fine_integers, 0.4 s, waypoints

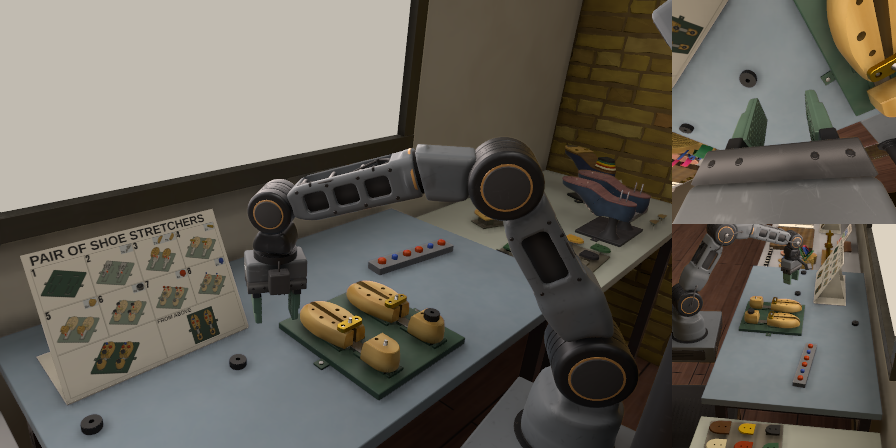R 500 232 106, 0 -1 -100, -58 -81 1, 49. Base. Camera -50 773 600, 57 -72 -40, -77 -64 5
49959,23185,10631,29825,-9538,24,4907,0,0,0

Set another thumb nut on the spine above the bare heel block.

53681,28088,5862,31293,-2672,24,4907,-3,0,-3
